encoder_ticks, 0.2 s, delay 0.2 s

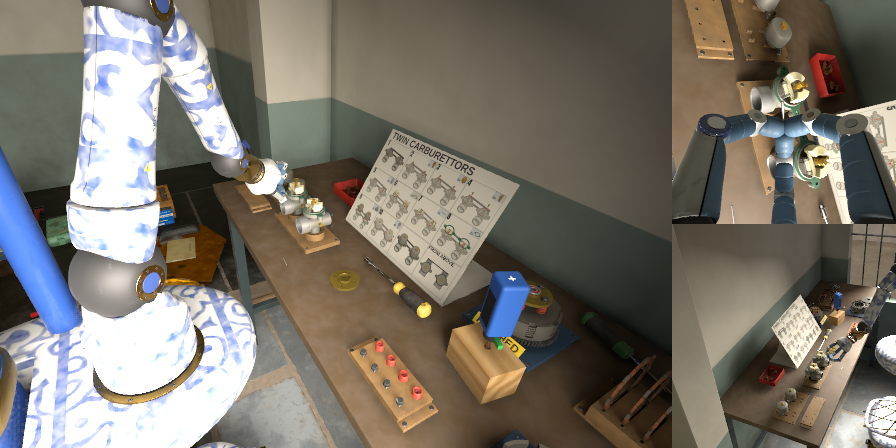R joints -40 16 6 136 10 -26 69, 432 356 992, 60 53 -60, 74 -65 18, 0, tips 0 -8 133, 7 4 133, -7 4 133. Torso joints 536. Base. Camera 114 -470 1410, 44 73 -52, 86 -51 2
1594,2231,2115,3592,2166,1756,2834,0,0,-8,133,7,4,133,-7,4,133,536,0,0,2048

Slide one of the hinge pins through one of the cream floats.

1208,2320,1834,3466,2892,1744,2201,0,0,-5,130,2,1,129,-2,1,129,536,0,0,2048
